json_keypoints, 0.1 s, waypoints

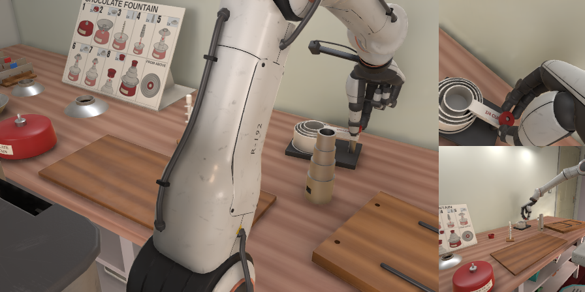R 720 -2 95, -1 0 -100, 100 9 -1, 21, tips 22 45 176, 34 88 179, 9 87 177, -14 61 79, -31 59 72. Base. Camera -211 -209 553, 73 46 -50, 53 -85 0
{"arm": {"points": [720.6, -2.9, 215.0, 699.3, -4.4, 95.1, 740.1, -0.5, 94.8], "thumb": [21.7, 45.0, 176.5], "index": [33.9, 88.0, 178.8], "middle": [8.7, 86.6, 177.4], "ring": [-14.2, 61.1, 79.4], "little": [-31.0, 59.3, 72.2]}, "base": [0.0, 0.0, 0.000]}

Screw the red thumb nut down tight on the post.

{"arm": {"points": [719.7, -2.4, 215.0, 706.2, -1.8, 95.0, 733.1, -3.0, 95.0], "thumb": [23.6, 60.6, 171.7], "index": [33.1, 79.7, 176.6], "middle": [8.1, 80.9, 174.8], "ring": [-14.4, 61.6, 79.0], "little": [-30.3, 59.2, 72.3]}, "base": [-0.2, 0.4, 0.000]}
